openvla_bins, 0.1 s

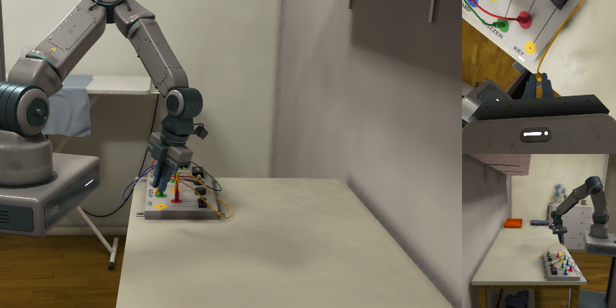R -177 76 1550, -30 88 36, 70 46 -54, 10. Camera 605, 4 -96 -27

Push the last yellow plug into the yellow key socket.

128 127 130 139 125 118 0
